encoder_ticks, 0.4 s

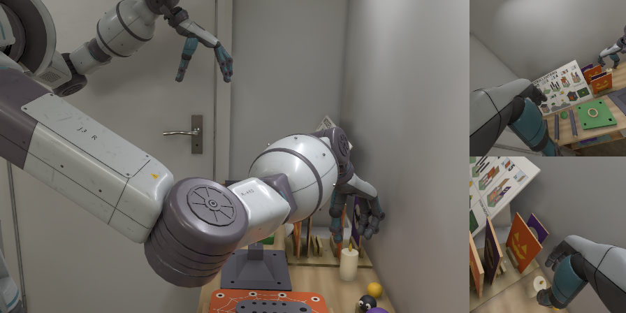R joints 65 24 -65 84 37 -65 37, 799 -2 939, 0 0 -100, 95 31 0, 56, tips 22 20 154, 30 96 155, 6 96 155. L joints 17 71 19 128 70 -92 30, 496 454 1253, 0 0 -100, -100 0 0, 119, tips 21 14 152, 30 -130 154, 6 -130 154. Torso joints 562. Base. Camera 335 -972 1414, 17 95 -27, 98 -17 2
2786,2325,1313,3000,2471,1311,2465,56,22,20,154,30,96,155,6,96,155,2237,2850,2266,3509,2843,999,2389,119,21,14,152,30,-130,154,6,-130,154,562,0,0,2048

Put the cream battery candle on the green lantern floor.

2774,2321,1311,2987,2461,1327,2464,56,22,20,154,30,97,155,6,96,154,2237,2851,2266,3509,2844,999,2389,119,21,14,152,30,-130,154,6,-130,154,562,0,0,2048
